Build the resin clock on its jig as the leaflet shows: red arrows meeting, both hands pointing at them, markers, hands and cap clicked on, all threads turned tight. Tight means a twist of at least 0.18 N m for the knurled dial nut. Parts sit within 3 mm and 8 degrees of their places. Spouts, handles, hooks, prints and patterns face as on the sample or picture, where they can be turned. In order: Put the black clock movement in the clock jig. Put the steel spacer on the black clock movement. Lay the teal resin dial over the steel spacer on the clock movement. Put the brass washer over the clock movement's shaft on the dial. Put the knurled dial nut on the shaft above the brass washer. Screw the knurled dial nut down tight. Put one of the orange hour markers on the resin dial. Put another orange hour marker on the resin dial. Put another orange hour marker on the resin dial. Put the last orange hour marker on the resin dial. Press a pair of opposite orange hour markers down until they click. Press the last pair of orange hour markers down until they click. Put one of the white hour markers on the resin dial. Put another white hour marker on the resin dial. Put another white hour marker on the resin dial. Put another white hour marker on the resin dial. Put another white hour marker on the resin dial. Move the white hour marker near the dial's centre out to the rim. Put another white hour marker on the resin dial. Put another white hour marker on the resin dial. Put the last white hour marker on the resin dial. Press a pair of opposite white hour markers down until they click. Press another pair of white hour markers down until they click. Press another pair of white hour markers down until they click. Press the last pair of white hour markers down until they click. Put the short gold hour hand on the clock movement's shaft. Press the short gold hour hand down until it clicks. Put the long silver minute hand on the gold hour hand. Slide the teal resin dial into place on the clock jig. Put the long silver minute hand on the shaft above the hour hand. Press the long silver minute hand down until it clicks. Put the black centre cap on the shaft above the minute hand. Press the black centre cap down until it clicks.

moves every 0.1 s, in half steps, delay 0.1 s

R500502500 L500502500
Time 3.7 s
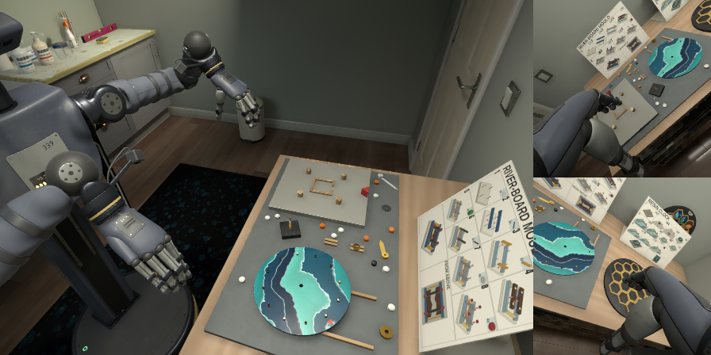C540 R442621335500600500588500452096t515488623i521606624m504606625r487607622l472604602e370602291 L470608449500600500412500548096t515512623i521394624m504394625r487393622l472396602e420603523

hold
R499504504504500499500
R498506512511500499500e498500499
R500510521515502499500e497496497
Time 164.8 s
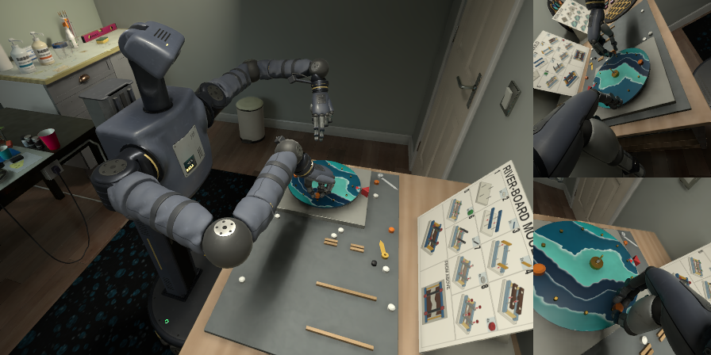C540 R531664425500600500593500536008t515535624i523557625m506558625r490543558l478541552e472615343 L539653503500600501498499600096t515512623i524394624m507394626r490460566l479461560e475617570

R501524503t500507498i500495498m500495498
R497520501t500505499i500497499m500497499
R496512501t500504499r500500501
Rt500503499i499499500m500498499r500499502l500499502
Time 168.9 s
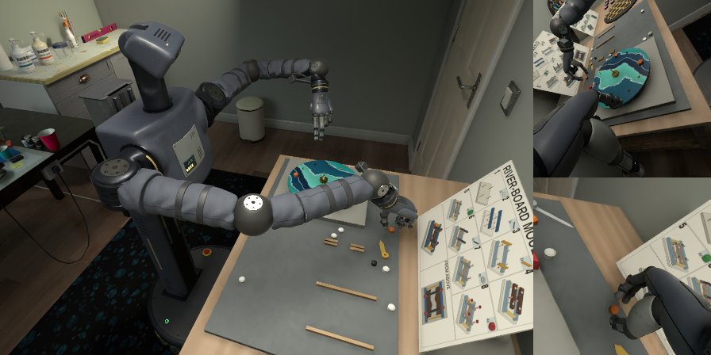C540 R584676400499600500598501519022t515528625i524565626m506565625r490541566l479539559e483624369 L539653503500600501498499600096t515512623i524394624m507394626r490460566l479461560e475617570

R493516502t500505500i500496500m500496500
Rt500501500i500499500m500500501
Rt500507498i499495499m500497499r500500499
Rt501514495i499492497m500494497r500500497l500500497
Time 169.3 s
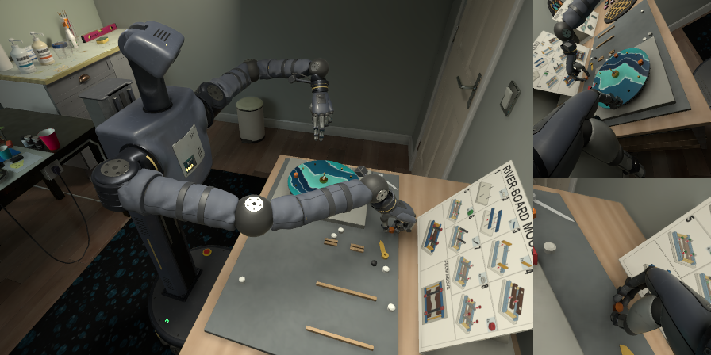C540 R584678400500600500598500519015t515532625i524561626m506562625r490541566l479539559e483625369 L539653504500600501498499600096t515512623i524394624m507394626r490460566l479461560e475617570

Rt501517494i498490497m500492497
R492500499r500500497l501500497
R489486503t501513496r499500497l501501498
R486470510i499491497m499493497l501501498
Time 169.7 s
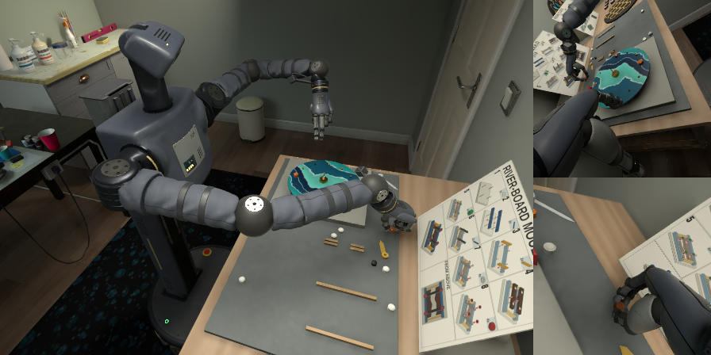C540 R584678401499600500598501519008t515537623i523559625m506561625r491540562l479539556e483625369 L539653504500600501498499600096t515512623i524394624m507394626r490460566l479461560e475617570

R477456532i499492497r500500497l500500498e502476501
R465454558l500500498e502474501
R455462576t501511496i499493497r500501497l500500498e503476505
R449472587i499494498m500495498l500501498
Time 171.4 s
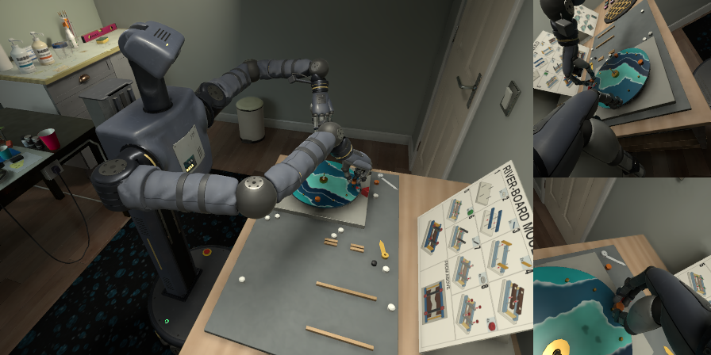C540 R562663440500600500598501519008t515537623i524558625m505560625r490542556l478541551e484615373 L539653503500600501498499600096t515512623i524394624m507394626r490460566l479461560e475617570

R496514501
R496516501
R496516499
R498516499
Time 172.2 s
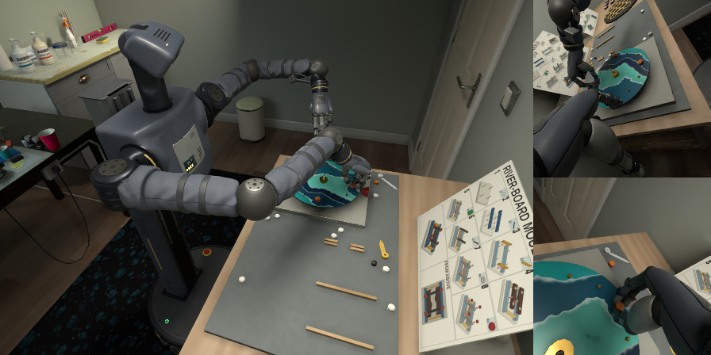C540 R562667440500600500598500519008t515536623i524558625m505560625r490542556l478541551e484616373 L539653504500600501498499600096t515512623i524394624m507394626r490460566l479461560e475617570

Ri498493497r499501499l500501499
Rt501508497i498495498 L498502499t500496501i500507501m500504499
Rt500503499i500498499m500498499r500501500l500499500 L507506490t500488501i500514501m500512499
Rt500499500i501501500m500501500r501499501l500499501 L520510477i500514501m500511500
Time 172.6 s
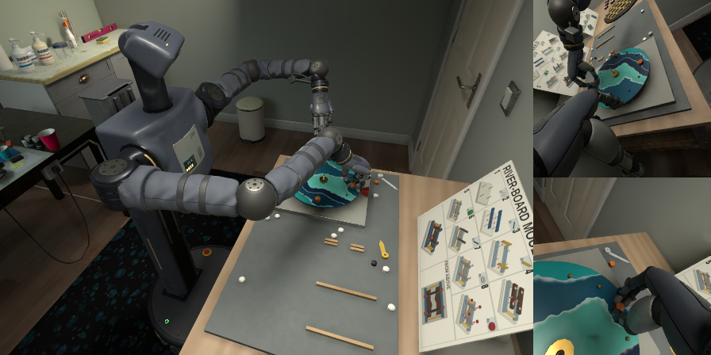C540 R562667440500600500598500519009t515536623i524558625m505560624r490543556l478542551e484616373 L540653503500600501498499600092t515508624i524402626m507399625r490460566l479461560e476619569

Rt500498500i501502500m500502500 L541516458t500487500i500511500m500513500
R498500499t500497500i500504500m500504500 L556520442t500488500i500511500m500512500
R497486497t500496500i500504500m500504500 L563524434t500486500i500511500m500512500
R490470491500498500500t500494500i500506500m500505500r500498502l500500502 L566524431500500500500t500487500i500511500m500512500
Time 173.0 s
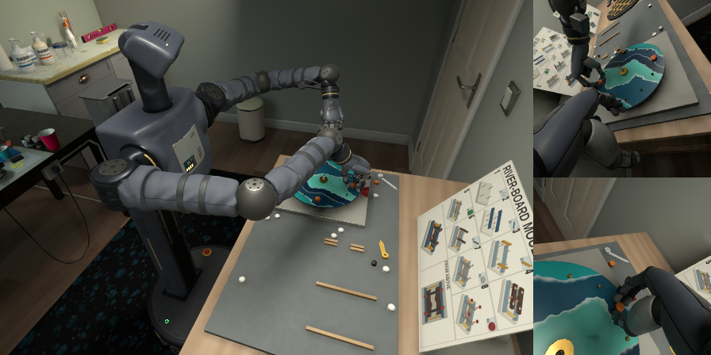C540 R562667440499600500598501519016t515532623i524562625m505564625r491542557l478541552e484616373 L551657492500600501498499600061t515491624i524417626m507415625r490460566l479461560e490630559

R467464471501496498500t500495501m501503501r499499506l500500503 L564524430t500488500i500512500m500512500
R444470446501492498500t500496501l501499503 L564524430t500490500i500512500m500512500
R430476429500490500500i499502501r500500504l501497504 L564524430t500491500i500506500m500511500
R427480426502490501500r500500502l501498504e461488406 L567522429t500496500i500504500m500505500e564506407
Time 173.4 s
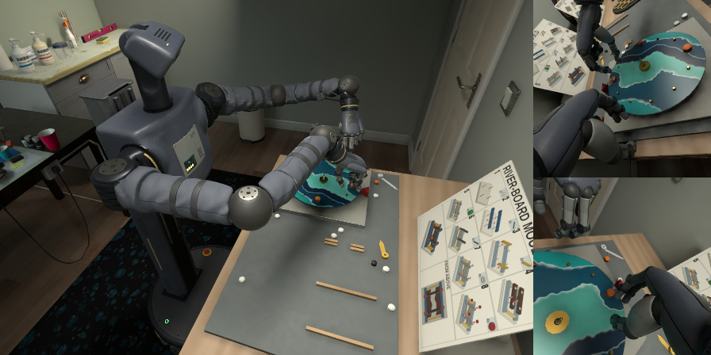C540 R552660430501600500597499524025t515527624i524567625m506567625r490540562l478540555e480613358 L566662477499600501498499600033t515478624i524431626m507430625r490460566l479461560e504637542

R427484426501490503500r500500502l501499504 L568524432499500497500t500497500m500503500
R427486428499490502500r500500502l501500502 L568526434t500501500
R425486427499490502500r500500502l500500501 L563528436t500496499i500504499m500503499l500500499
R425486426500490500500r500500502l500500501 L557530441t500498500i500501500m500501500l501500500
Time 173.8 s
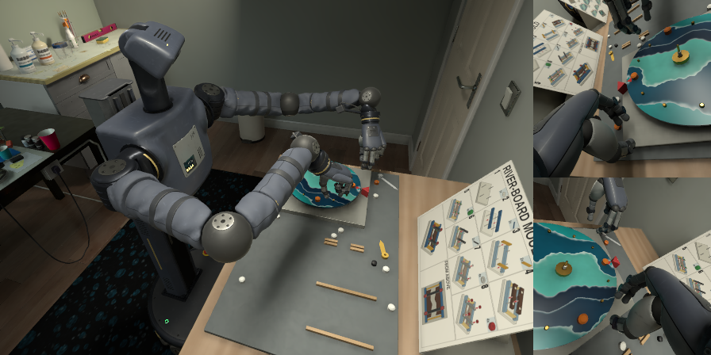C540 R539657417501600500595499530026t515527624i524567626m506567625r490540565l479539559e472611343 L579667464499600500498500600029t515476624i524432626m507432625r490460566l479461560e513637528

R427486426500492500500e432496424 L541530457t500497500i500502500m500501500
R432486432499492502500 L523526474t500494499i500502499m500503499r500499498l500499498
R447488449 L509516492t499500500i500499500m500499500r500500501l500499500
R464492469 Lt500501500l500500501
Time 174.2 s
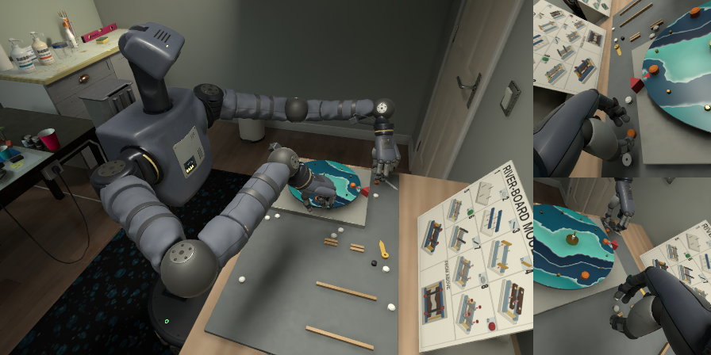C540 R525654401501600500593499536026t515527624i524567626m506567625r490540566l479539560e458610327 L587672455499600500498500600021t515471624i524436625m506435624r490460565l479461558e518636512

R482498486 Lt500503501m500498501
hold
R498502499
hold
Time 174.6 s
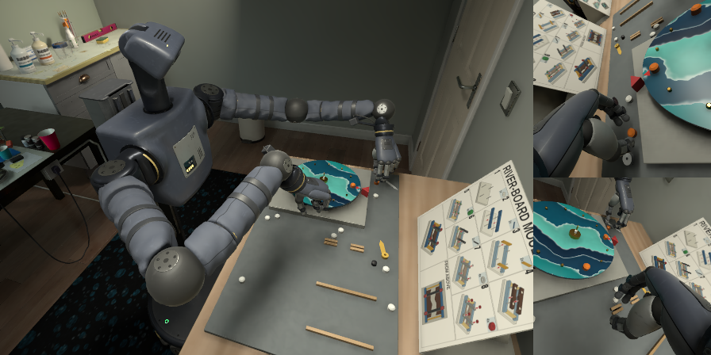C540 R522653398500600500593500536026t515527624i523567626m506567625r490540566l479539560e453610322 L588673455500600500498500600026t515474625i524433626m507433625r490460567l479461560e518636512

hold
L497514501
L499528502t500495500i500505500m500504500
L499534502t500494500m500505500
L497526501t500494500i500506500m500505500
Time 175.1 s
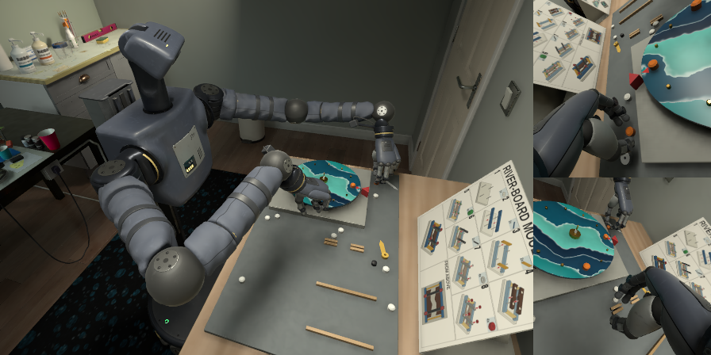C540 R522653398500600500593500536026t515527624i523567626m506567625r490540566l479539560e453610322 L588676455500600500498500600022t515471625i524435626m507435625r490460567l479461560e518637511

L496514501t500499500i500501500m500501500
Lt500495498i500503499m500503499r500500499l500500499
Lt501488496i499506498m499506498r500500497l500500497
Lt502483494i499509497m499509496l501500497
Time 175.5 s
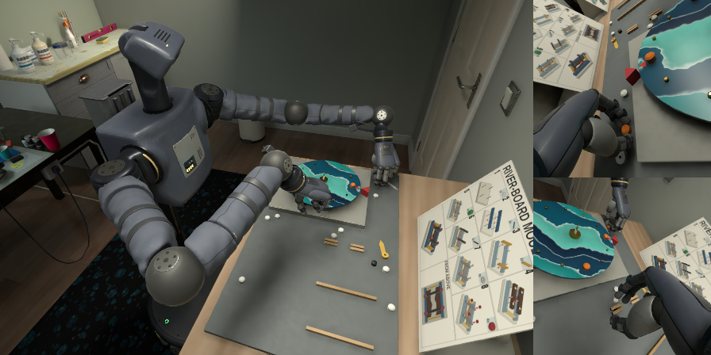C540 R522653398500600500593500536026t515527624i524567626m506567625r490540566l479539560e453610322 L588679455500600500498500600012t515466624i524439625m506439625r490460566l479461559e518638511

Lr500500497
L493500502t501487496m500506497r500500497l501499497
L491486503
L486466506r500500497
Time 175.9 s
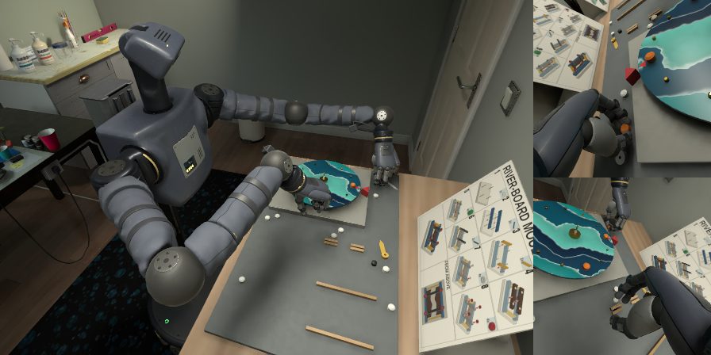C540 R522653398500600500593500536026t515527624i524567626m506567625r490540566l479539560e453610322 L588679455500600500498500600008t516464623i524441625m506441624r491460563l479461556e518638511

L469444511r500500497l500500498e499482523
L450434518
L428444527r499499497l500500498
L411466534
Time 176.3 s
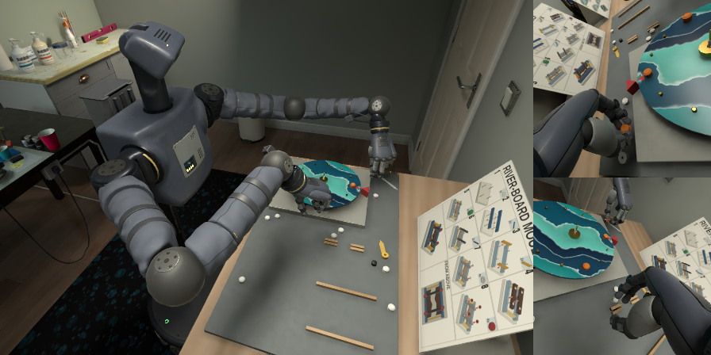C540 R522653398500600500593500536026t515527624i524567626m506567625r490540566l479539560e453610322 L581667458500600500498500600008t516464623i524441625m506441624r491460559l479460553e514637523

L404484538
L402492538r500499499l500499499
L404498538e451502573
L409500536e451494568
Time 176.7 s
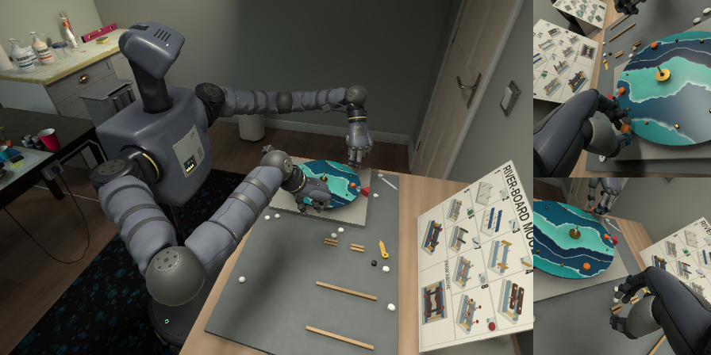C540 R522653398500600500593500536026t515527624i523567626m506567625r490540566l479539560e453610322 L561663466500600500498500600008t516464623i524441625m506441624r490459557l479459552e503638542

L428500527i498508497m500505498r500499499l500499499
L450500518
L476500509
Lr499498499
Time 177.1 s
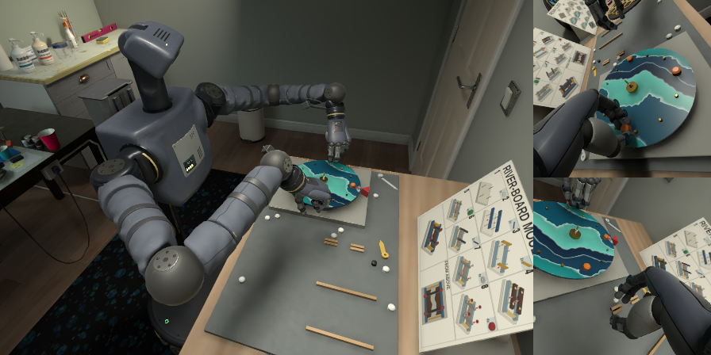C540 R522653398500600500593500536026t515527624i524567626m506567625r490540566l479539560e453610322 L548663471500600500498500600008t515464623i524441625m506441624r490458556l478458551e496636551

L497502501
L497502501
hold
L497506501
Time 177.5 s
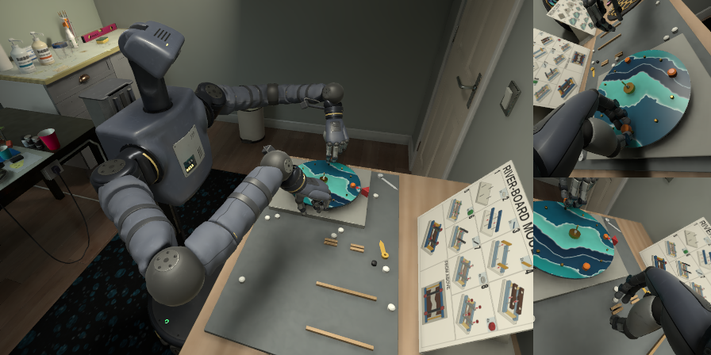C540 R522653398500600500593500536026t515527624i524567626m506567625r490540566l479539560e453610322 L547663471500600500498500600008t515464623i524441625m506441624r490457555l478458551e496636551

L497514501
L497518501
L497518501
L497516501
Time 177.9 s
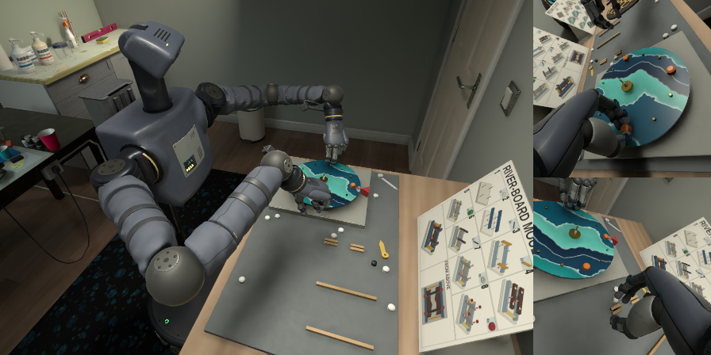C540 R522653398500600500593500536026t515527624i524567626m506567625r490540566l479539560e453610322 L547666471500600500498500600008t515464623i524441625m506441624r490457555l478458551e496637551

L497514501
hold
L497504501
hold
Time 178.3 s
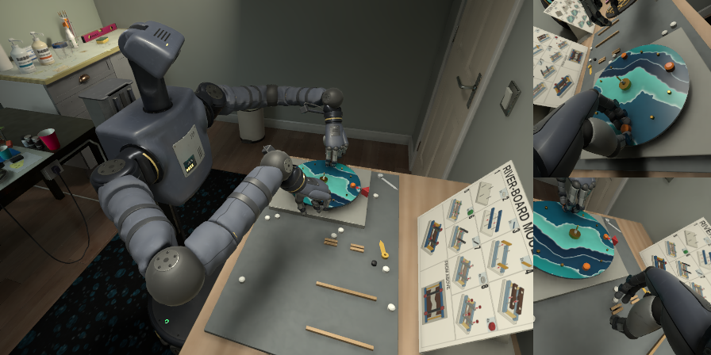C540 R522653398500600500593500536026t515527624i524567626m506567625r490540566l479539560e453610322 L547667471500600500498500600008t515464623i524441625m506441624r490457555l478458551e495638552

hold
hold
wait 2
L498504499t500487495
hold
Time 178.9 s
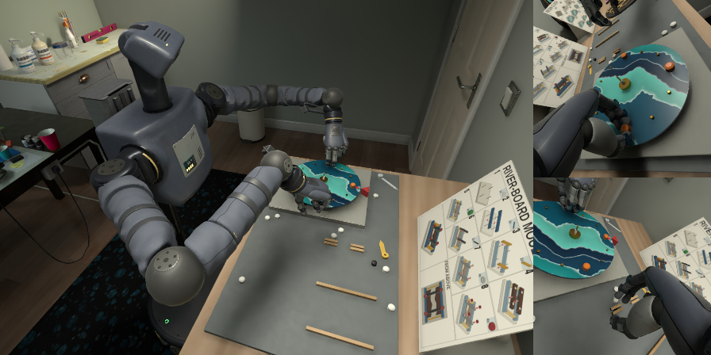C540 R522653398500600500593500536026t515527624i524567626m506567625r490540566l479539560e453610322 L547668471500600500498500600008t515464623i524441625m506441624r490457555l478458551e495638552

hold
Lt501490497i499506498m500504499
Lt500497499i500502499m500501499
Lt500501500i500499500m500499500
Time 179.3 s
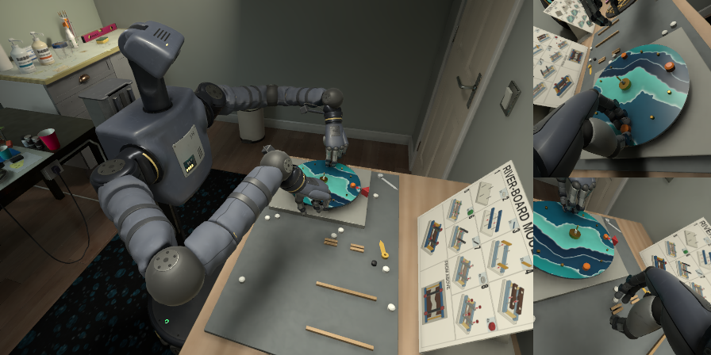C540 R522653398500600500593500536026t515527624i524567626m506567625r490540566l479539560e453610322 L547668471500600500498500600009t514464623i524441625m506441624r490457555l478458551e495638551

Lt500502500i500497500m500498500
Lt500503500i500496500m500497500
L497502501t500504500i500495500m500495500
Lt501506501i500496501m500494501r500502504l500502504
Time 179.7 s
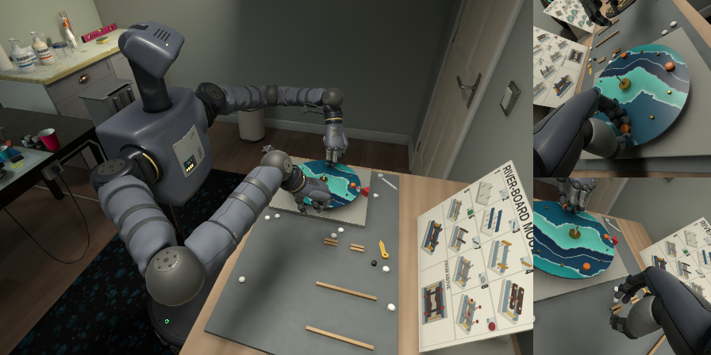C540 R522653398500600500593500536026t515527624i524567626m506567625r490540566l479539560e453610322 L547668471500600500498500600014t514467623i524438624m506438624r490457555l478458551e495638551

Lt501507501i500497501m500496501l500501503
Lt501507501i500497501r500502507l501502506
Lt501506501r500500504l500500503
Li500497500r500500502l500500503
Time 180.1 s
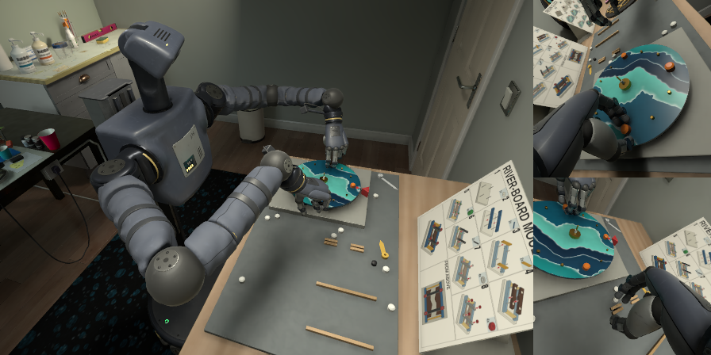C540 R522653398500600500593500536026t515527624i524567626m506567625r490540566l479539560e453610322 L547668471500600500498500600025t515473624i524435625m506433625r490459561l478460556e495638551

L497494501i500497500r500500502l500500502
L497486501t500499500
L497478501t499497499i500499500r500500502
L497480501i500501500r500500502l501500501
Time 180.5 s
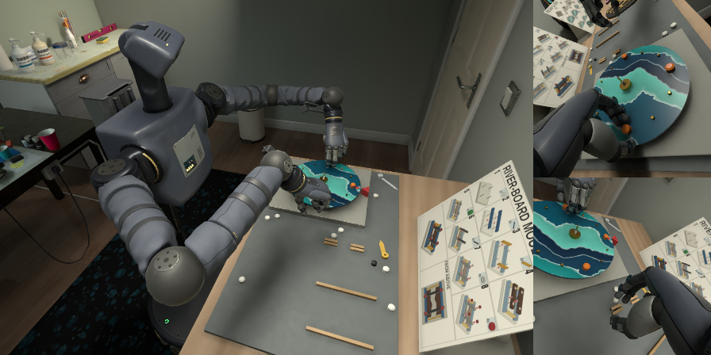C540 R522653398500600500593500536026t515527624i524567626m506567625r490540566l479539560e453610322 L547666471500600500498500600029t516476625i524432625m506433625r490459564l478460558e496637551

L498488499
L498496499
Lr500501501l500501501
hold
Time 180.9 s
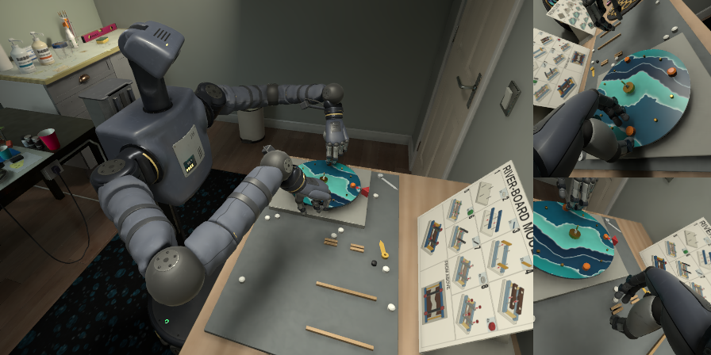C540 R522653398500600500593500536026t515527624i524567626m506567625r490540566l479539560e453610322 L547663471500600500498500600026t515473624i524433625m506433625r490459565l479460559e496637551

Lt500500501
Lt515496501i501489501m500494502r500500501
Lt539476492i502464498m500481504r500500517l501500504
Lt550457477i503440485m500449500r497473548l497492529
Lt536443461i502442475m499425480r493421546l487457544
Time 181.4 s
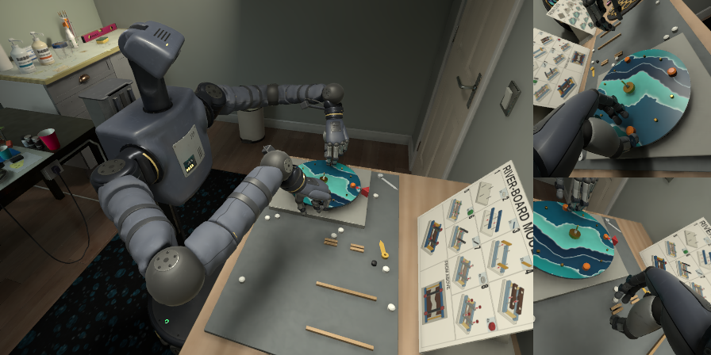C540 R522653398500600500593500536026t515527624i524567626m506567625r490540566l479539560e453610322 L548663471500600500498500600032t543461622i525409626m506420628r490461577l479461563e496637551

Lt503442455i500462476m498438474r493402515l479424524
Lt490462470i500482484r496423484l484426496
Lt489483487i499496496m499493494r500475488l494467490
Lt498500501i496510510m499508507r500497497l499491493
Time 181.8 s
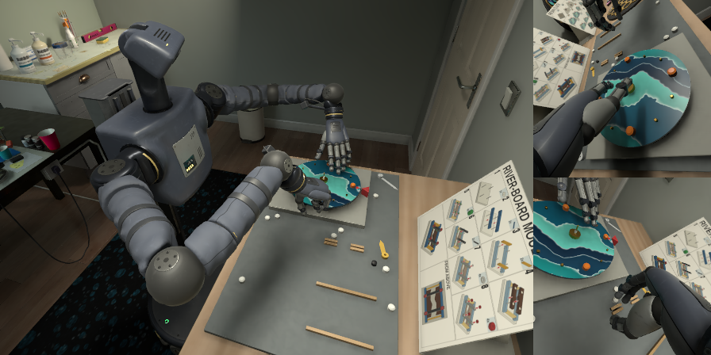C540 R522653398500600500593500536026t515527624i524567626m506567625r490540566l479539560e453610322 L548663471500600500498500600031t563401576i526360601m505351606r483366608l460392598e496637551

Lt497514510i491540526m499548522r501526514l500507505
Lt489528513i492571526m500590502r504568510l506537511
Lt477540508i496578513m502592464r506591475l516570492
Lt468544498i499552501m503556453r506568450l517565466
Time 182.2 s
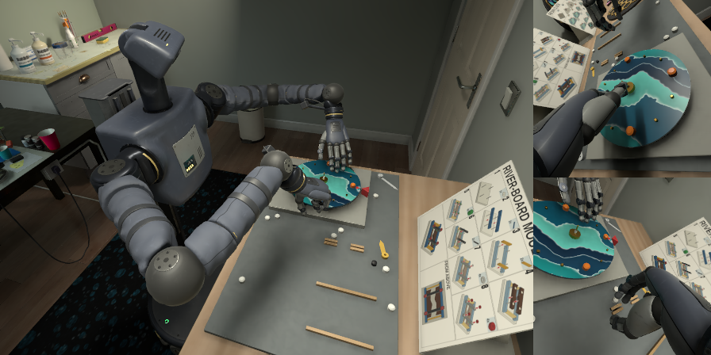C540 R522653398500600500593500536026t515527624i524567626m506567625r490540566l479539560e453610322 L548663471500600500498500600000t555410585i518397625m503401626r484392619l461396599e496637551

Lt476532494i500525496r503528456l506537461
Lt486516495i499505499r501504481
Lt495505497i500502500m500501494r500501493l503500490
Rt501500500 Lt496503497i500503499m500500495r500500496l501500495
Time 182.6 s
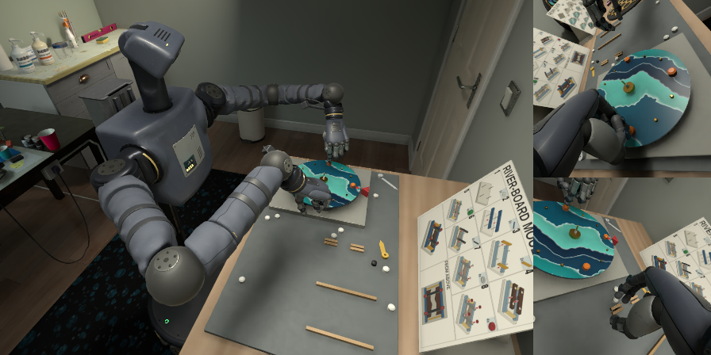C540 R522653398500600500593500536026t515527624i524567626m506567625r490540566l479539560e453610322 L548663471500600500498500600000t524453582i517448626m506457579r490460570l477461564e496637551

Rt515506500i501512501m500505501r500500501 Lt498502499i500503499l501500496
Rt539523492i503536497m500528504r499500517l500499504 Lt499501499i500502499
Rt549542477i503562482m499560496r496527548l497508529 Lt499500500
Rt536556462i502559473m498572480r491578546l487542544
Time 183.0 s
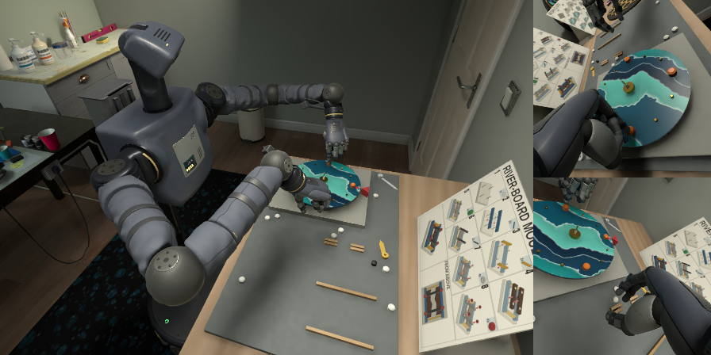C540 R522653398500600500593500536034t542539622i526591626m507585629r490539577l479538563e453610322 L548663471500600500498500600000t522456581i517454624m506457575r490460567l478461560e496637551

Rt503558455m498550478r493598515l478576524
Rt487539470i500516486r496577484l482570500
Rt490517486i500504496m499510491r501525487l492536489 Li500498501
Rt496501500i496490510m499498502r501504497l498510493
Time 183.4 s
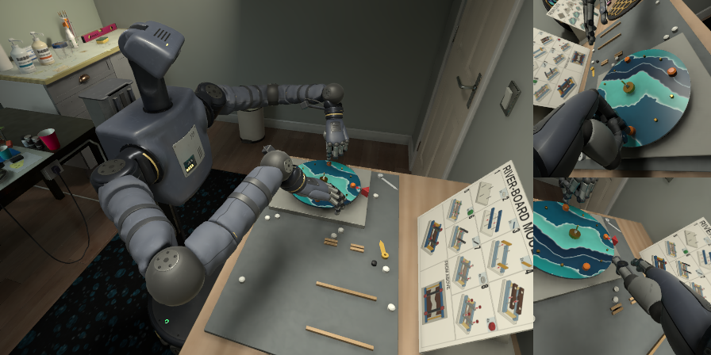C540 R522653398500600500593500536028t559601576i527641599m505647608r482639604l459612595e453610322 L548663471500600500498500600000t521456581i518454624m506457575r490460567l478461559e496637551

Rt499486509i490461526m499456519r501476514l500496503
Rt490472513i491429527m500409504r504433511l508462511
Rt479459508i495422514m502406465r506408477l517430492
Rt468458497m503442453r506430452l517435467
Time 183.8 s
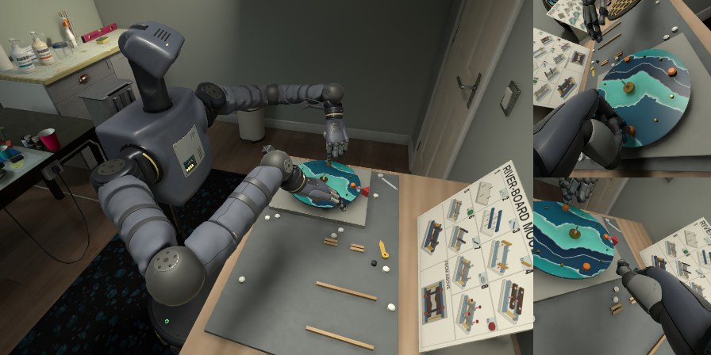C540 R522653398500600500593500536000t551584587i517589628m503578622r486590620l464591603e453610322 L548663471500600500498500600000t521456581i518452625m506457575r490460567l478461559e496637551

Rt475469493i501475496m502483468r503471453l506463458
Rt487484495i501490497m501497491l505491476
Rm500500494r500500492l504499493
R497502503t497497498i500497499l501501496
